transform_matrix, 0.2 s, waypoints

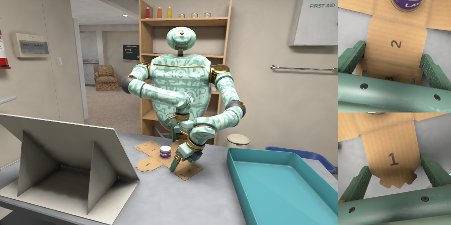R 426 99 40, 0 1 -100, -51 -86 -1, 86. L 566 135 15, -22 -38 -90, -86 51 0, 97. Base. Camera 1225 258 441, -92 -26 -29, -28 96 3
right matrix: 0.862 -0.507 -0.003 0.426 -0.507 -0.862 0.008 0.099 -0.007 -0.005 -1.000 0.040; gripper: 0.086
left matrix: -0.456 -0.861 -0.224 0.566 -0.773 0.508 -0.380 0.135 0.441 0.000 -0.897 0.015; gripper: 0.097
base: 0.000 0.000 0.000

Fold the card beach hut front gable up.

right matrix: 0.861 -0.508 0.002 0.437 -0.508 -0.861 0.006 0.092 -0.002 -0.006 -1.000 0.056; gripper: 0.083
left matrix: -0.459 -0.859 -0.227 0.566 -0.773 0.512 -0.376 0.135 0.439 0.003 -0.899 0.014; gripper: 0.095
